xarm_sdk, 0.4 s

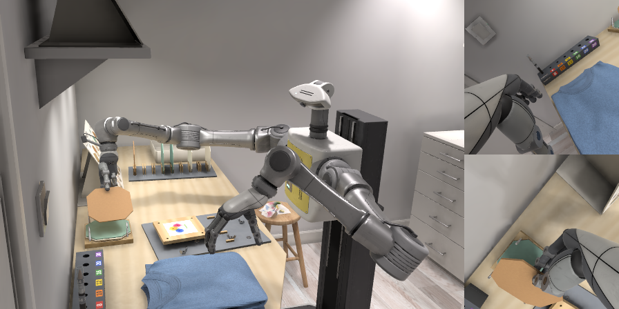R 788 -165 146, -6 87 -49, 6 -49 -87, 0, tips 17 41 134, 26 57 135, 7 57 135, -11 46 60. L 490 464 229, 0 0 -100, -100 0 0, 104, tips 9 10 133, 25 -112 135, 7 -113 135, -11 -113 131. Base. Camera 776 1434 772, -26 -92 -30, -96 26 2
right.set_servo_cartesian([788.5, -165.1, 146.0, -119.6, -1.2, 4.4])
right.set_gripper_position(0)
right.move_thumb(17.0, 41.1, 133.7)
right.move_index(25.9, 56.9, 135.4)
right.move_middle(6.8, 56.8, 134.9)
right.move_ring(-11.2, 46.5, 60.1)
left.set_servo_cartesian([489.7, 464.5, 229.3, 179.9, -0.1, -90.0])
left.set_gripper_position(850)
left.move_thumb(8.8, 9.9, 133.1)
left.move_index(24.9, -112.5, 134.8)
left.move_middle(6.5, -112.6, 135.3)
left.move_ring(-11.4, -113.2, 131.3)
base.move(0.0, 0.0, 0.0)

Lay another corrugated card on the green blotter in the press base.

right.set_servo_cartesian([796.2, -147.7, 140.5, -118.1, -0.1, 1.8])
right.move_thumb(17.1, 51.4, 130.3)
right.move_index(23.9, 50.9, 132.8)
right.move_middle(6.3, 51.2, 132.2)
right.move_ring(-11.2, 46.3, 60.4)
left.set_servo_cartesian([489.5, 464.2, 229.5, 179.9, -0.1, -90.0])
base.move(0.1, 0.0, 0.0)
